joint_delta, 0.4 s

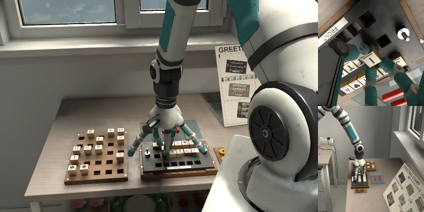R joints 46 40 114 1 25 16, 388 -332 793, 0 0 -100, 47 -88 0, 23, tips 0 -19 147, 105 -34 135, 12 17 146, -12 16 146, -106 -34 135. Torso joints 682. Base. Camera 100 367 1350, 35 -80 -48, -92 -40 -1

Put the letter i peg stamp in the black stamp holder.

R500522493503484491496t500503499i501499499m499499499r500497499l500500500 B500500500
